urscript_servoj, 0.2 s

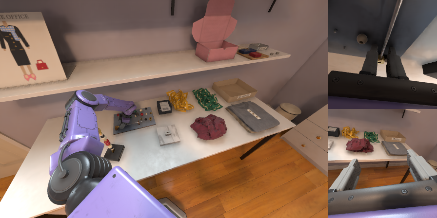R joints 3 10 -103 127 46 140 -119, 317 -460 1159, 84 53 -12, 53 -76 38, 94. L joints 102 65 27 74 71 80 -54, 363 618 829, -39 31 -87, -63 -78 0, 22. Torso joints 825. Head 34 45. Camera 117 45 1543, 59 40 -71, 56 -83 0
servoj([0.0471, 0.1753, -1.7916, 2.2084, 0.7990, 2.4403, -2.0789]) # right
rq_move(0) # right
servoj([1.7841, 1.1364, 0.4785, 1.2876, 1.2408, 1.3934, -0.9478]) # left
rq_move(196) # left
set_torso([0.825])
set_head([0.5928, 0.7851])

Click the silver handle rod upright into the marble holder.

rq_move(249) # left
